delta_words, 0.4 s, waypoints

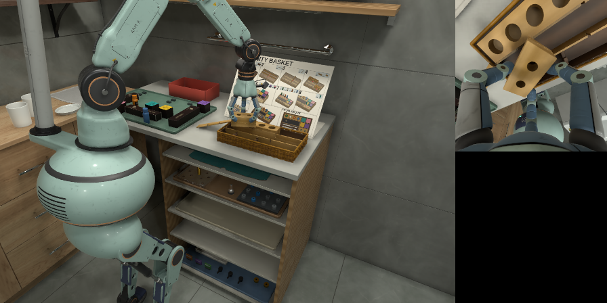R 72 462 1085, -1 100 0, -4 0 -100, 57, tips 0 -40 147, 30 19 146, -30 18 146. Base. Camera 1390, 1 50 87, 100 -2 0

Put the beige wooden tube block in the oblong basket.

R right 94 down 3 near 92 tipnear 1 cw 20 close 15t500511498i498493499m501493499
